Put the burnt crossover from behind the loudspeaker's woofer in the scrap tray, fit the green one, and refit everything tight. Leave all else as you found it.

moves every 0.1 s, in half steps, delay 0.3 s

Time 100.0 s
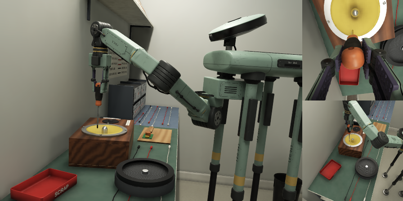C508 R446531524499600500588501452031e515511480

R510500494500540500500e508502492
hold
hold
R498500499500500500500
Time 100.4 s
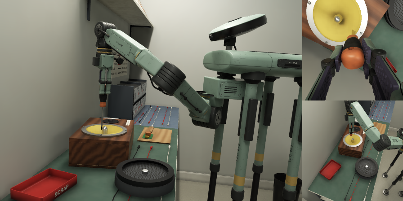C508 R450531522500600500547500412031e517512477

hold
R500500500
R501500496
R501504467
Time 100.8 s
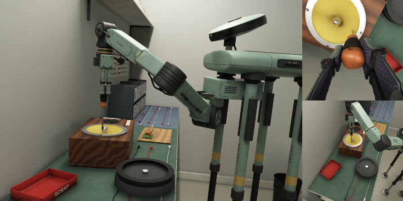C508 R451531522500600500541500409031e517512477

R502506440e525506478
R501508449e522504479
R501508480e511502491
R500512500
R499514502498492499500
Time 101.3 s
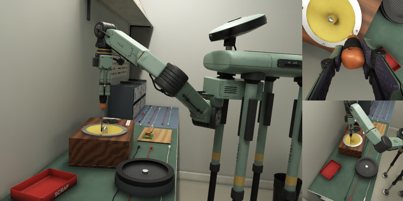C508 R451532514500600501541501409031e521513474

R501508498500454500500
R500504500500412500500
R498504499500388500500
R498504501498382499500
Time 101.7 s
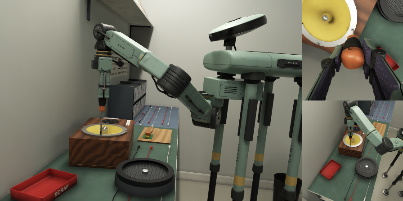C508 R451534513500600500545500411031e522513473

R498504499500382500500e515478506
R500504500500380500500e510488503
R500504500500384500500e502500499
R500502500498382499500e498504499
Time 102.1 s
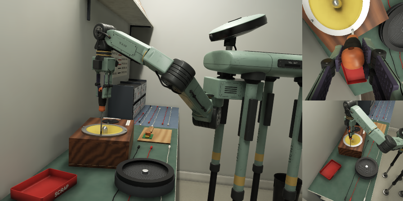C508 R451534513500600500595500468031e525507475

R498502499498384499500e500500500
R498502499500384500500e498502499
R500502500500384500500e504494501
R500502500498382499500e500500500
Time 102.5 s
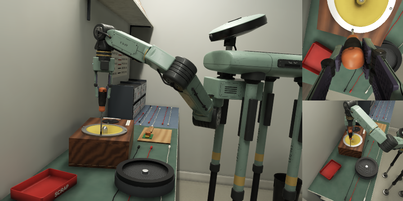C508 R451534513500600500592500539031e526507475

R500502500498382499500e502498501
R498502499498380499500e498502501
R499502498500384500500e498504499
R500502500498384499500e500500500
